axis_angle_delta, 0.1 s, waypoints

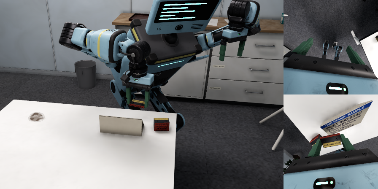R 481 -376 129, 0 -1 -100, -79 -61 0, 61. L 503 109 243, 0 0 -100, 0 -100 0, 110. Camera 1267 -873 652, -74 49 -46, 54 84 2

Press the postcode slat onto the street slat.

right position: 1.7 9.1 -0.4; rotation: 0.03 0.01 1.00 19.1; gripper: 4.6
left position: 0.0 0.0 0.0; rotation: -0.89 -0.17 -0.42 0.1
